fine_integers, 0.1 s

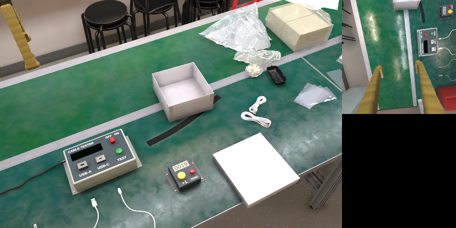R 289 896 354, 0 1 -100, 1 -100 -1, 126. Camera 363 -54 994, 26 60 -76, 90 -43 -3
28856,89600,35432,-31341,-156,-70,12631

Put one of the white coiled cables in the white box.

32948,88132,34190,-31204,-428,-290,8631
